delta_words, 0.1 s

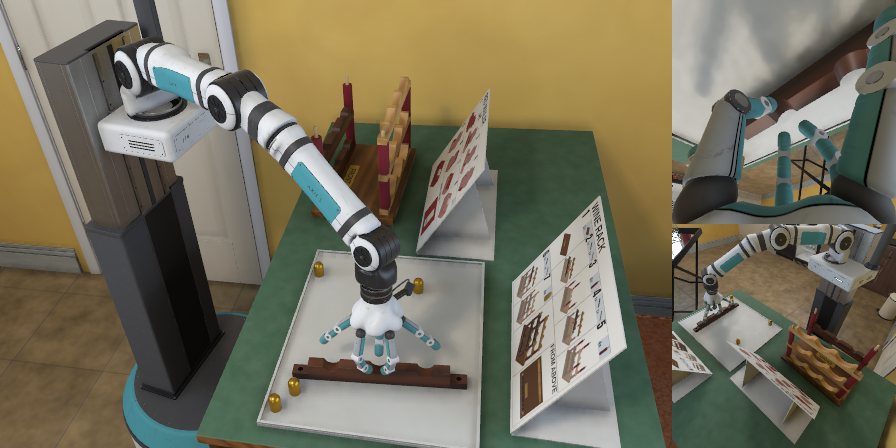R 16 972 854, -2 99 -17, -13 -17 -98, 39, tips 0 -28 147, 113 -36 129, 16 23 147, -16 22 147, -112 -36 130. Base. Camera 1043, -4 60 80, 100 7 0

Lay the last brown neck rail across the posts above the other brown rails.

R right 1 down 20t500500501i500500501m500500500r499501499l500500500 B500500500
